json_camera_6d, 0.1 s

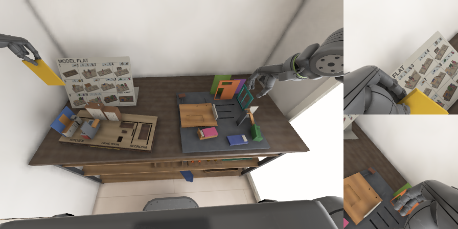R 287 -82 434, 0 61 79, -23 -77 60, 29, tips 13 19 105, 20 60 105, 6 60 105, -8 34 56, -18 33 50. L -525 -204 489, 11 58 81, -9 82 -57, 0, tips 11 -33 104, 19 -46 105, 5 -46 105, -8 -36 47, -18 -36 43. Base. Camera 641, 0 -61 -79
{"right": {"position": [0.287, -0.082, 0.434], "rotation": [-0.973, 0.183, -0.139, -0.229, -0.767, 0.599], "gripper": 0.029, "thumb": [0.013, 0.019, 0.105], "index": [0.020, 0.060, 0.105], "middle": [0.006, 0.060, 0.105], "ring": [-0.008, 0.034, 0.056], "little": [-0.018, 0.033, 0.050]}, "left": {"position": [-0.525, -0.204, 0.489], "rotation": [0.990, 0.015, -0.142, -0.094, 0.816, -0.571], "gripper": 0.000, "thumb": [0.011, -0.033, 0.104], "index": [0.019, -0.046, 0.105], "middle": [0.005, -0.046, 0.105], "ring": [-0.008, -0.036, 0.047], "little": [-0.018, -0.036, 0.043]}, "base": [0.000, 0.000, 0.000]}

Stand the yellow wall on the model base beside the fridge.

{"right": {"position": [0.287, -0.082, 0.435], "rotation": [-0.973, 0.182, -0.139, -0.229, -0.768, 0.598], "gripper": 0.029, "thumb": [0.013, 0.019, 0.105], "index": [0.020, 0.060, 0.105], "middle": [0.006, 0.060, 0.105], "ring": [-0.008, 0.034, 0.056], "little": [-0.017, 0.033, 0.050]}, "left": {"position": [-0.516, -0.188, 0.503], "rotation": [0.993, 0.011, -0.118, -0.078, 0.816, -0.574], "gripper": 0.001, "thumb": [0.016, -0.064, 0.087], "index": [0.016, -0.028, 0.096], "middle": [0.004, -0.030, 0.096], "ring": [-0.008, -0.035, 0.047], "little": [-0.018, -0.036, 0.043]}, "base": [0.000, 0.000, 0.000]}
